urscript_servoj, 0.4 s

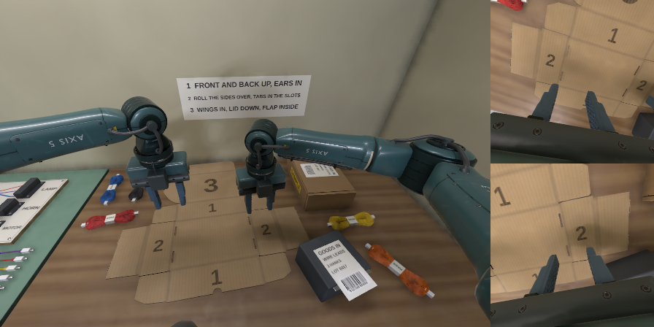R joints 78 38 -83 99 -99 93 -116, 464 -153 115, -1 -1 -100, -5 -100 1, 45. L joints 96 22 -96 89 -84 87 -116, 482 62 175, 0 0 -100, -5 -100 0, 45. Torso joints 393. Base. Camera 114 -22 535, 77 -20 -60, -25 -97 0
servoj([1.3623, 0.6571, -1.4402, 1.7299, -1.7265, 1.6145, -2.0333]) # right
rq_move(150) # right
servoj([1.6786, 0.3886, -1.6694, 1.5536, -1.4704, 1.5144, -2.0294]) # left
rq_move(152) # left
set_torso([0.393])
set_base([0.000, 0.000, 0.0000])

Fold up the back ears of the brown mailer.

servoj([1.2708, 0.5687, -1.4967, 1.6335, -1.8242, 1.5130, -1.9970]) # right
rq_move(254) # right
servoj([1.5503, 0.3899, -1.7765, 1.5006, -1.5766, 1.3557, -2.0984]) # left
rq_move(255) # left
set_torso([0.392])
